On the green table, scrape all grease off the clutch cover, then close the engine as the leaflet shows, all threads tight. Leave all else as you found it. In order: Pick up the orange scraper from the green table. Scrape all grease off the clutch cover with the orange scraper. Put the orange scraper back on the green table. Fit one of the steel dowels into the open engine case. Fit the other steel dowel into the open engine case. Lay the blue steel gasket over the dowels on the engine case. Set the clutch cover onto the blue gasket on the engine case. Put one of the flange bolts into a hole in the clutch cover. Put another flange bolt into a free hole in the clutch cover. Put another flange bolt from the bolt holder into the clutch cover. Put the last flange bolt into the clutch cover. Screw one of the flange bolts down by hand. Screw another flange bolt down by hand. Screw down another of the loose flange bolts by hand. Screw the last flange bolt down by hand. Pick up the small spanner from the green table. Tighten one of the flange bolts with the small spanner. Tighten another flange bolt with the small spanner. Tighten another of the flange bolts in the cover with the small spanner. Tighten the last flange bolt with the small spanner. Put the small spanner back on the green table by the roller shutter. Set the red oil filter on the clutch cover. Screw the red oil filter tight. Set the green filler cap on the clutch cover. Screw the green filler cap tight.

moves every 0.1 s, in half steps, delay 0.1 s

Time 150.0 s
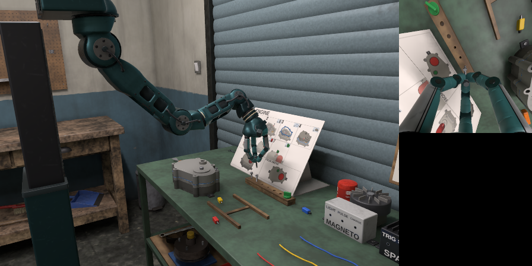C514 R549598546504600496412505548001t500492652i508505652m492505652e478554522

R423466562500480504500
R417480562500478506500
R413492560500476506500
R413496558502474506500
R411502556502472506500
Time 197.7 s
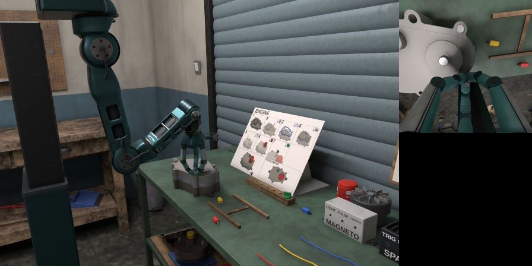C514 R491604531499600491485491402004t500492652i510506653m490506652e436578495

Rt500493500i505503500m495503500
Rt500490500i506504500m493504500
Rm495503500
hold
hold
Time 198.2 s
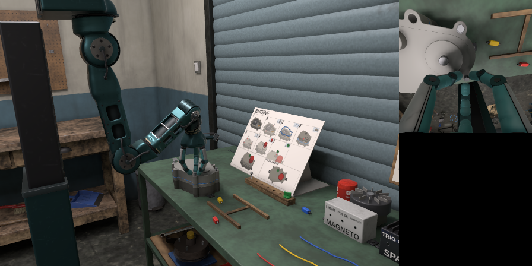C514 R491604531499600491485491402019t500482652i516509652m484509652e436578495

hold
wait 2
R500482500
R504466502
R527464513502496500500
R553474523502492502500
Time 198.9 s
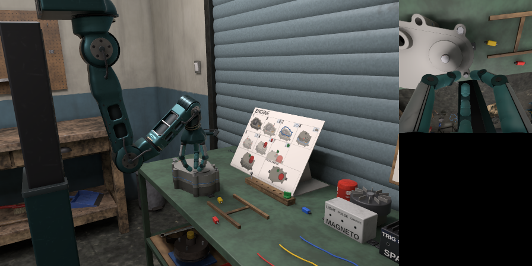C514 R492600532500600492485492401022t500481652i517510653m483510652e438577496

R576488532502492502500
R588502538504492500500
R592510540506494500500
R592512540506496498500
R592512538506496498500
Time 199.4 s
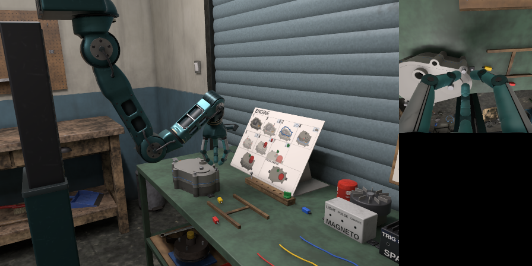C514 R514599541499600495492495400022t500481652i517510653m483510652e457572504

R592514538506496498500
R592518538506498496500
R590520536506498496500
R584520534
R576522530
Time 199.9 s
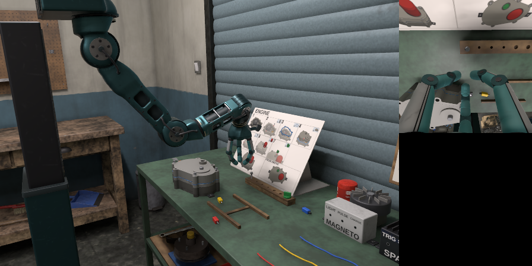C514 R538603551500600499495499400022t500481652i517510653m483510652e475561510

R551526520502498500500
R527526511
R510516504502500500500
hold
hold
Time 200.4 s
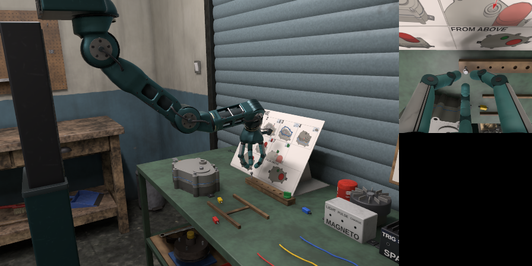C514 R548608555499600500495500400022t500481652i517510653m483510652e485551514

R500502500
hold
hold
hold
hold
R500514500
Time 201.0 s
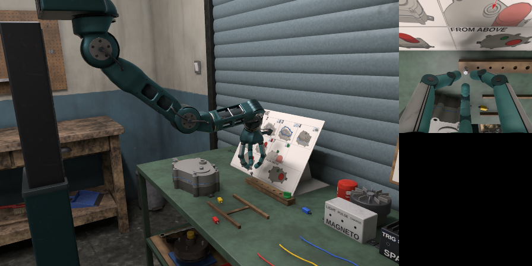C514 R548609555500600500495500400022t500481652i517510653m483510652e485551513

R500530502
R500540502
R500542500
R500532500
R500518500
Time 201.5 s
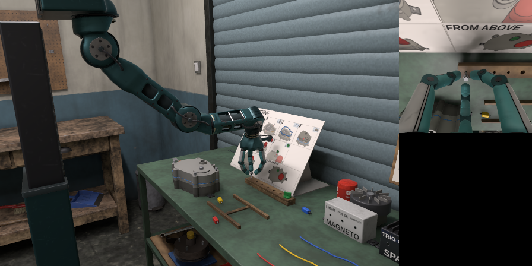C514 R548616555499600500495500400022t500481652i517510653m483510652e486550514

R500508500
hold
hold
hold
Rt500504500i495497500m504498500
hold
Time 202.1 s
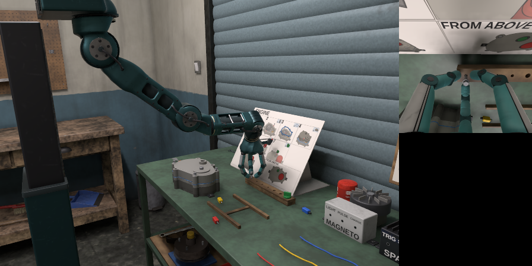C514 R548619555500600500495500400022t500481652i517510653m483510652e486550514

R500500500t500504500m504498500
Rt500504501i495497500m504497500
Rt500504500i495497500m504498500
Rt500505500i495497500m504497500
Rt500505500i495497500m505497500
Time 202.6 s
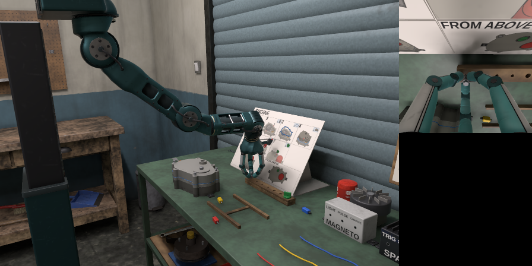C514 R548619555500600500495500400008t500487653i510506653m489507653e486550514

Rt500505500i495497500m505497500
Rt500501499i496498498m503498498
Rt500504497i492495495m507496495
Rt500506496i490494493m509495494
Ri491495494
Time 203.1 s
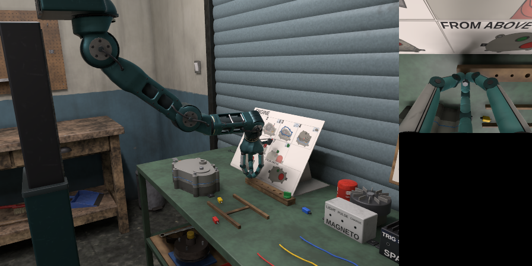C514 R548619555500600500495500400002t500490653i507504653m491505653e486550514

hold
hold
hold
hold
R500492500
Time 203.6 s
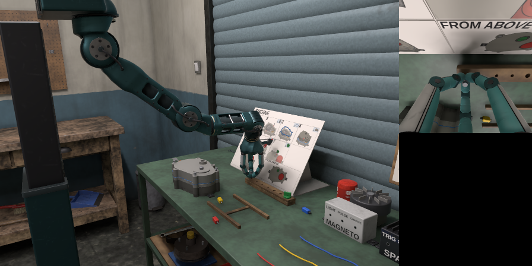C514 R548619555500600500495500400001t500491652i506504653m491505653e486550514

R500478500
R498460502498498498500
R494442504
R483426513498494498500
R469418524498490496500
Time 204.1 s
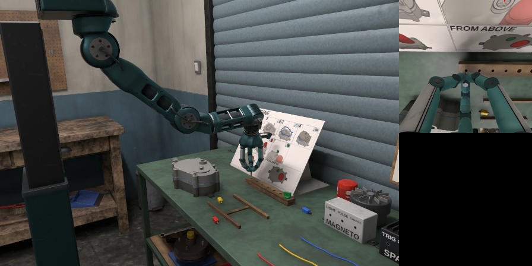C514 R547611555501600499496499400001t500491652i506504652m491505653e485551514

R450426534498488496500
R432442541498488500500
R420460546498486502500
R414478548498484504500
R410490546498484506500
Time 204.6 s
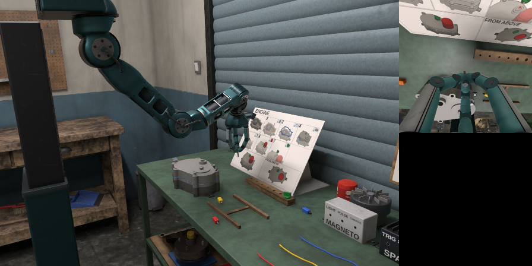C514 R533593564503600498507498400001t500491652i506504652m491505653e477556518

R408496545500486506500
R406502541500486506500
R406506539500486504500
R410508536500486502500
R417512532502490502500
